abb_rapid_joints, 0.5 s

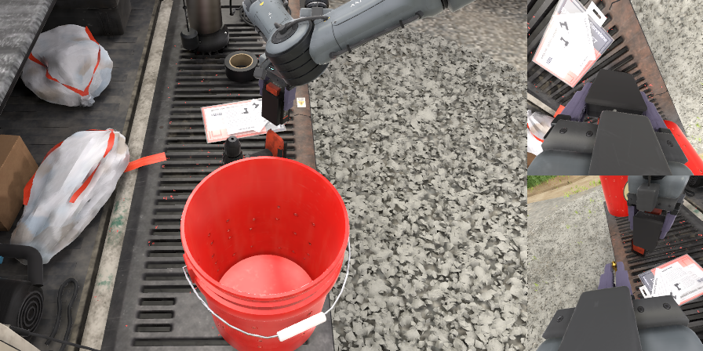R joints 54 69 -122 115 1 18 28, 241 -153 241, 6 86 -50, 100 -7 0, 9. L joints 58 6 -96 84 -80 -33 33, 355 -15 196, 4 5 -100, -71 70 1, 80. Torso joints 682. Base. Camera 391 954 1069, 0 -62 -78, -100 1 -1
T_ROB_R: MoveAbsJ [54.2,68.8,-122.0,114.6,1.5,18.2,28.5], vmax, fine, tool0;
T_ROB_R: g_MoveTo 8.7;
T_ROB_L: MoveAbsJ [58.2,5.8,-95.9,84.1,-79.5,-33.4,33.2], vmax, fine, tool0;
T_ROB_L: g_MoveTo 80.2;
Set_torso [681.6];
Set_base [0.0,0.0,0.0];

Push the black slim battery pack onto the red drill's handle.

T_ROB_R: MoveAbsJ [54.1,68.8,-122.0,114.5,1.5,18.3,28.4], vmax, fine, tool0;
T_ROB_R: g_MoveTo 0.0;
T_ROB_L: MoveAbsJ [58.3,5.8,-95.9,84.2,-79.7,-33.3,33.4], vmax, fine, tool0;
T_ROB_L: g_MoveTo 70.2;
Set_base [-23.8,16.9,0.0];
